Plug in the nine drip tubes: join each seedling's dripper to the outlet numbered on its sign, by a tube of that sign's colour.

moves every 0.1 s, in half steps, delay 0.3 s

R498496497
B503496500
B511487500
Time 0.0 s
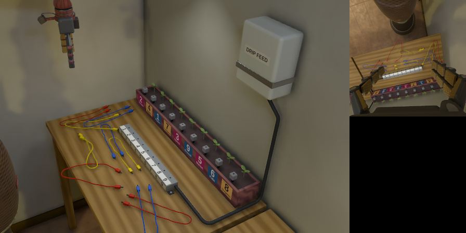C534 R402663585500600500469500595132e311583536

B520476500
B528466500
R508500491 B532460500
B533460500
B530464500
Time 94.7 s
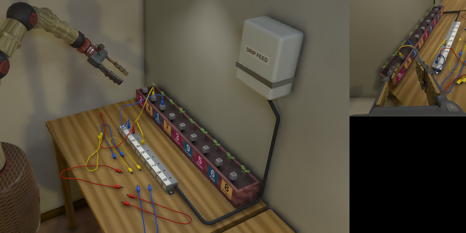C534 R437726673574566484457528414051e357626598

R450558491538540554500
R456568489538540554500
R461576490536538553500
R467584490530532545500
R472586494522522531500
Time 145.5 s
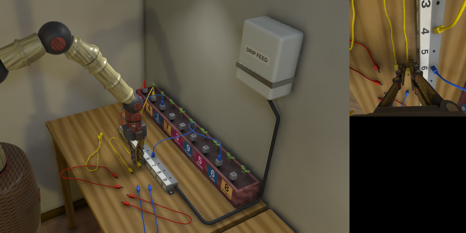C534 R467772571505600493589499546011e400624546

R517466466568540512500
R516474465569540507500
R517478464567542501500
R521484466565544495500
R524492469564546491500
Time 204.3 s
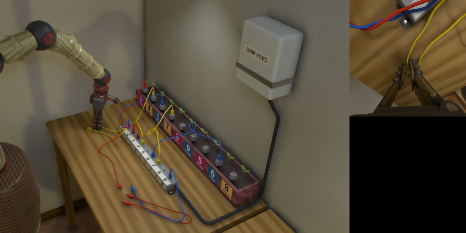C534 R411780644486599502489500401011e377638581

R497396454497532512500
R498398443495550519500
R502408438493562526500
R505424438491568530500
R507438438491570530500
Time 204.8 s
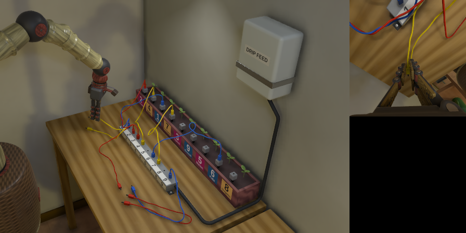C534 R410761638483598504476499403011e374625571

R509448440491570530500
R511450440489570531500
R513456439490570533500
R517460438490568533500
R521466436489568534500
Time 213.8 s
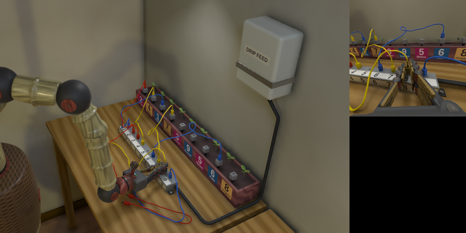C534 R494769554571514569570501429011e422657507

hold
hold
R491496495
R482494486
R460486462
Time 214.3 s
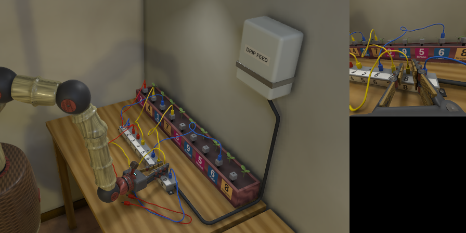C534 R494769554571514570570501429024e422658507

R441474442498494501500
R446454441486474511500
R460440452470454521527
R474436470457444523500
R475446484449444525500
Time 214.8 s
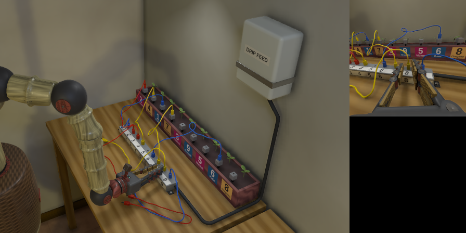C534 R486766546570515570571501430024e419654500

R474454493442446523500
R466462499438450521500
R458474502436454515500
R455484505433456509500
R452492507430456504500
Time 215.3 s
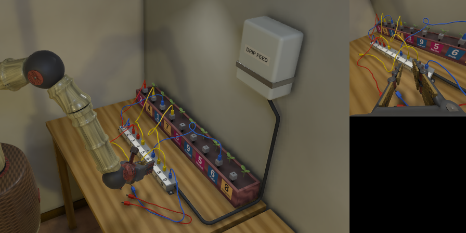C534 R477753539527555579595499468034e407625496

R451498508429458497500
R449508510430460492500
R446514509435460488500
R445526508442462485500
R444540503452466484500
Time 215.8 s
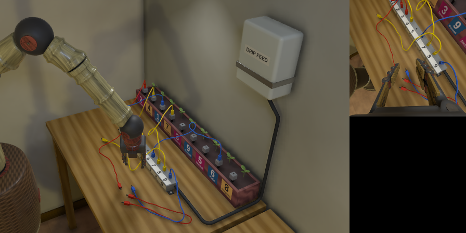C534 R465751540497593536600500508051e396609514

R456540499470478488500
R470532498488490494500
R486516496
hold
hold
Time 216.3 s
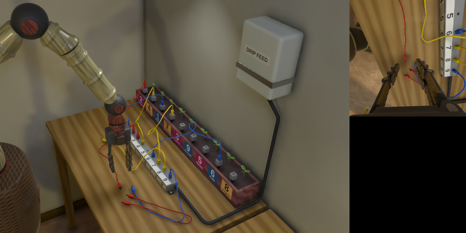C534 R451759542505599489593500537051e389606531

hold
R495514504500500500475
R493534508
R493558508500502500500
R494570505499502498500
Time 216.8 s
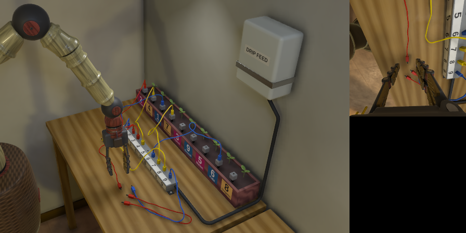C534 R450762541506599488592500538051e390607532

R496562501
R496540498
R499518496
R498510497
R499504498
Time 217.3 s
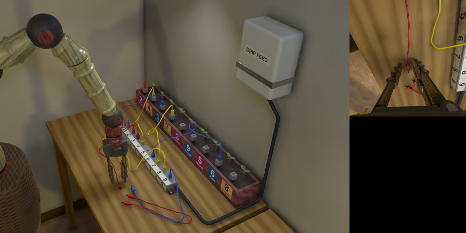C534 R449777543505599487593500537029e398616536

hold
hold
R498502497498500501475
hold
hold
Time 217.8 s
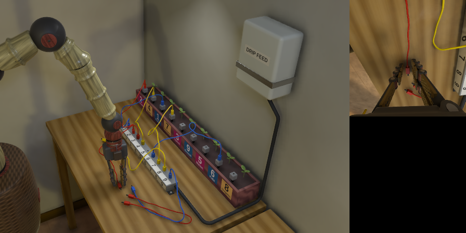C534 R449780543506599487593499537025e400619537

hold
hold
hold
hold
hold
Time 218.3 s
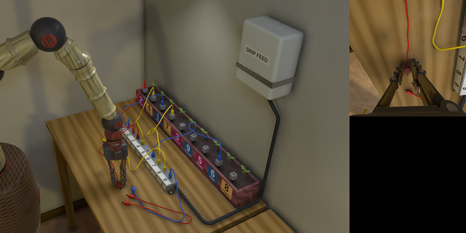C534 R449780543506599487593499537019e400619537

hold
R495500497
hold
hold
R495492497
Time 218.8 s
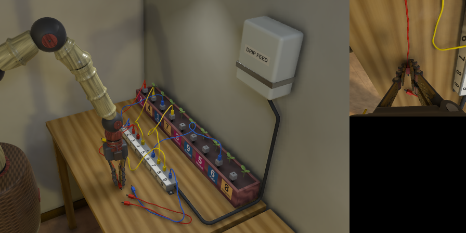C534 R449780543506599487593499537012e400619537

R496482498
R500454500503500500500
R504424502504502499500
R512394509513506497500
R519380518524512499500
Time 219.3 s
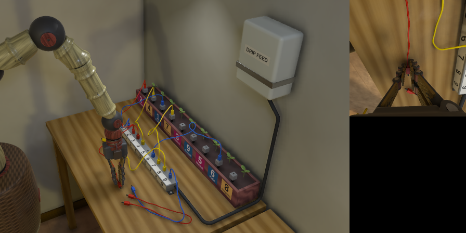C534 R449778543506599487593500537012e399618537

R532378528539520498500
R542386538549526494500
R554398549558528493500
R564410559559530491500
R572424568561530490500
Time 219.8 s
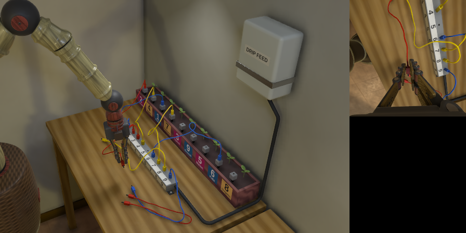C534 R454749549509599508596489525012e384602528

R576438577564532491500
R581450584565532489500
R584460584564532488500
R586472587563532489500
R587480592564534491500
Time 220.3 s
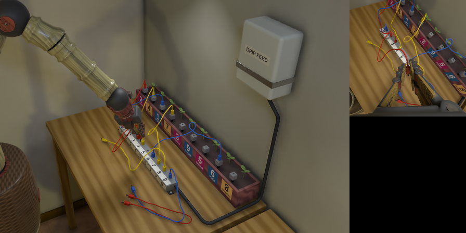C534 R472729567525581553597478488012e380600520

R587488594565534489500
R586498593563534489500
R586512593553530489500e577600559
R582528591542524492500
R563554570529516495500
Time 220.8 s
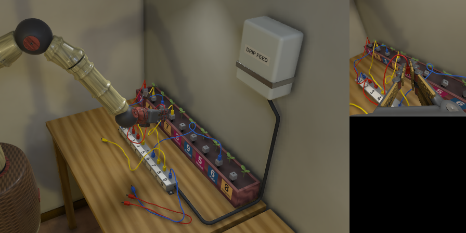C534 R496724591550539578586488451012e393615524

R539572546516508498500
R516566520506504498500
R504548505
R496528498
R498514497
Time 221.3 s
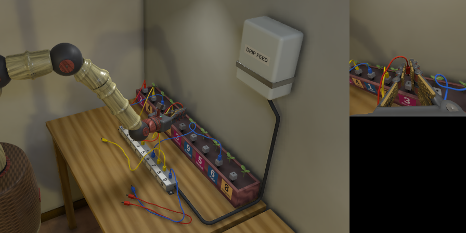C534 R514736610562514577578499437012e410640537

hold
hold
hold
hold
hold
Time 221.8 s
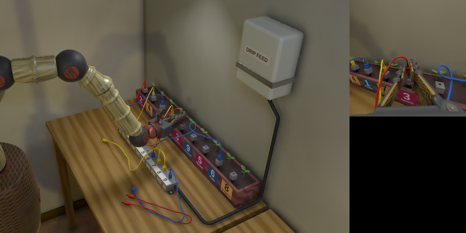C534 R514742610563514577577499437012e413647539

hold
hold
R499496496
hold
R499496496
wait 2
R499498498503500500500
R499502498
R498504497503500500500
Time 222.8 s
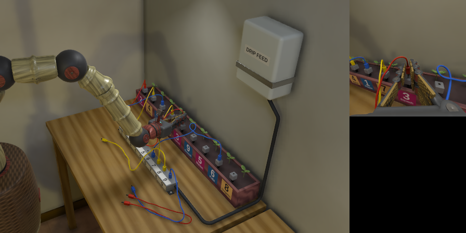C534 R514742610563514577577499437012e413647539

R498504497
R498506497
R499508498
R499510498
R499512498
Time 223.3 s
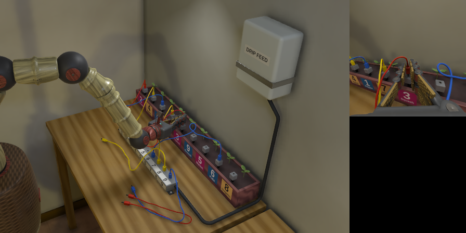C534 R514744610563513577577500437012e414648539

R499512498
hold
hold
R499510498
R499514498
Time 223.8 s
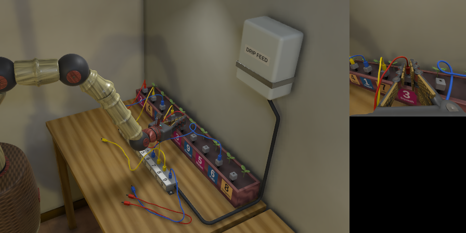C534 R514745610563512577578500437011e415651539

R499522498
R497530500
R497534500
R497532500
R497532500
hold
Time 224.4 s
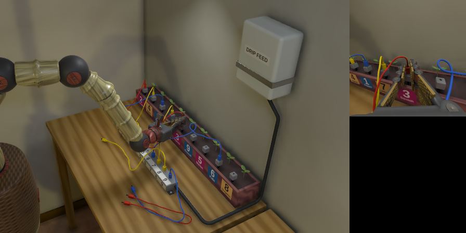C534 R514747610563511577578500437011e416653540

hold
hold
R497518500
R499506498
R497498500
R497494500
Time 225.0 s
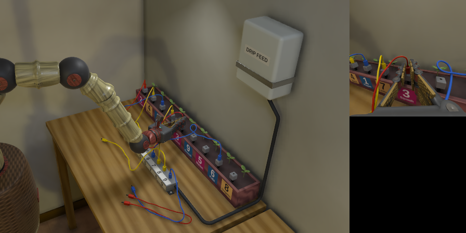C534 R514747610563510577578500437011e416654540

R496492498498502501500
hold
R498492497
hold
hold
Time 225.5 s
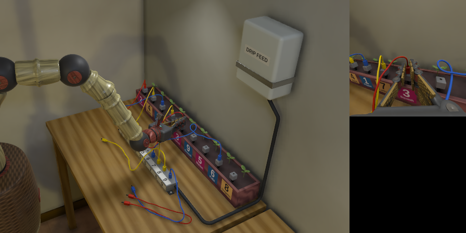C534 R514747610563513577577500437011e415651539

R498494497
R498496497500500500512
hold
hold
hold
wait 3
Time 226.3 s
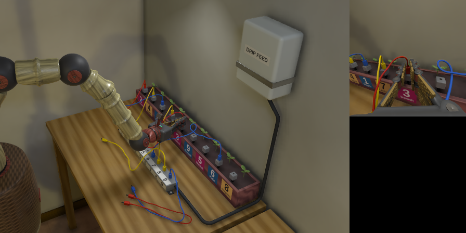C534 R514747610563513576577500436012e415650540

hold
R498496497
R493496491
R485494481
R468486459
R452474439499498498500
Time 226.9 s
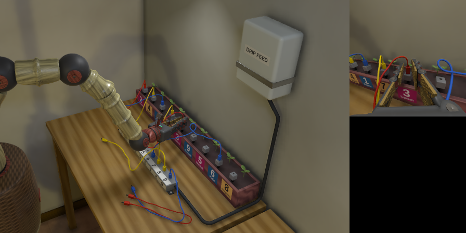C534 R514747610563513576577500436024e415650539

R447446435490486490500
R450422443478472479527
R453420466467460468500
R452438487462452461500
R451458503461448457500
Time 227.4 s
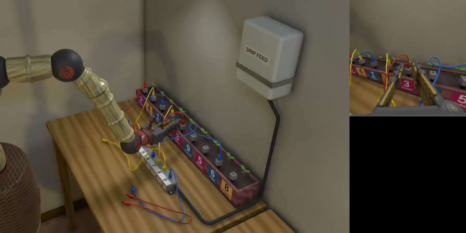C534 R504742599561514578579496439024e410642532

R452472507461448454500
R451480508466446453500
R449484510467444452500
R450488511470444452500
R449488512473444450500
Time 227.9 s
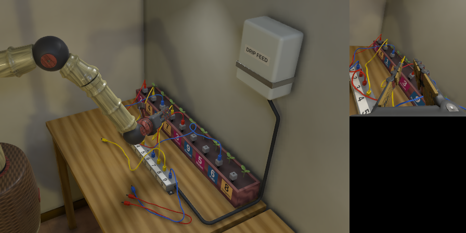C534 R492727595533527591586451483040e403628523

R449492512476442450500
R450494514477442452500
R450498514480440452500
R450498514482440451500
R450500514484440451500
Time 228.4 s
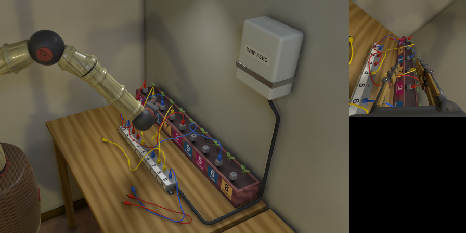C534 R478725599502544590550422537051e401624524

R450502514486438453500
R450506514488436456500
R453508514491438456500
R451510513491438456500
R451512513492436458500
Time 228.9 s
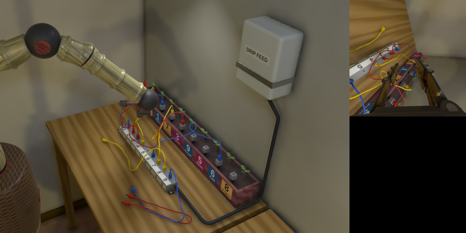C534 R465726603480563575485422561051e397620530

R451512513493434459500
R453516511493434459500
R455518510495434461500
R455522510494432464500
R456526509496432465500
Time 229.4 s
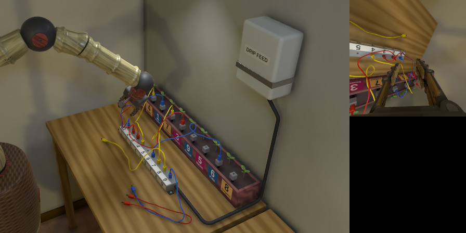C534 R452730607470579553425446538051e391618537

R457526511496432465500
R458528508495432468500
R458534508494430469500
R458542508494430469500
R455554507495432471500
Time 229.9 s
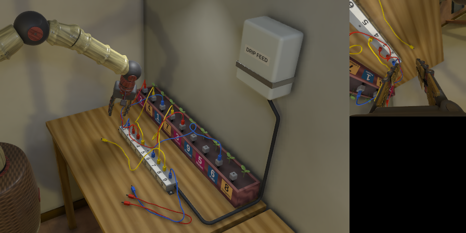C534 R441737611474592530404478483051e383617545

R451568506496442478500
R455574505498456484500
R468560502498476491500
R480538498499492496500
R492516496
